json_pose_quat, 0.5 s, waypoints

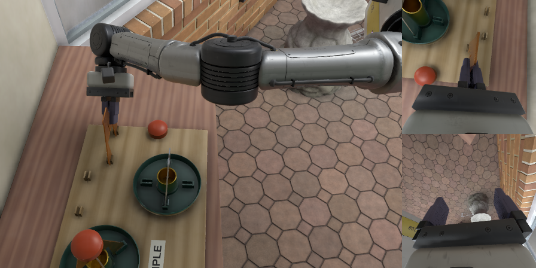R 444 -46 1037, 2 3 -100, 90 -44 1, 94. L 628 425 863, -20 71 -67, 96 27 0, 3. Base. Camera 309 840 1496, 14 -56 -81, -96 -29 4
{"right": {"position": [0.444, -0.046, 1.037], "rotation": [0.006, -0.849, -0.528, -0.016], "gripper": 0.094}, "left": {"position": [0.628, 0.425, 0.863], "rotation": [0.323, -0.554, -0.727, -0.244], "gripper": 0.003}, "base": [0.000, 0.000, 0.000]}

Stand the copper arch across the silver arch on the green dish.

{"left": {"position": [0.629, 0.424, 0.888], "rotation": [0.319, -0.567, -0.717, -0.250], "gripper": 0.000}}
